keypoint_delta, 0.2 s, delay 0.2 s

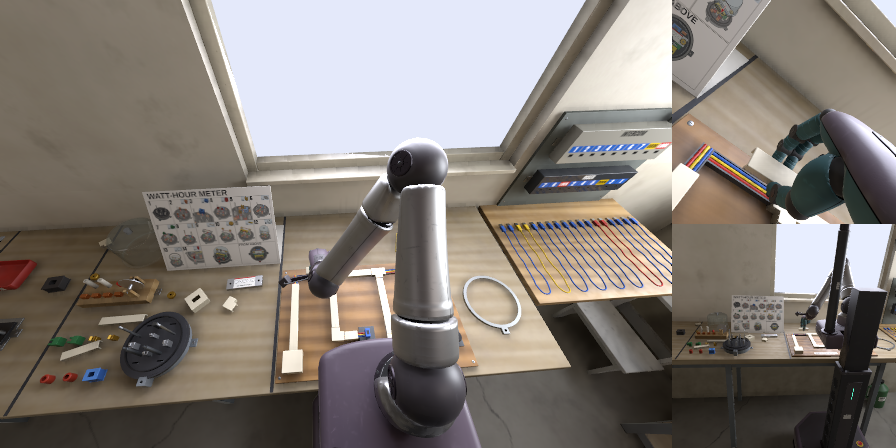R -66 748 413, -3 99 16, -14 -16 98, 18, tips 15 28 124, 23 62 125, 6 61 125, -10 43 56, -22 42 51. Base. Head -4 51. Camera 1674, 0 77 63, 100 0 0

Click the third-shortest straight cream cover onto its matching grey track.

R480523488500497517507501488t501521494i499490496m500490495r499500501l500500500 B500500500
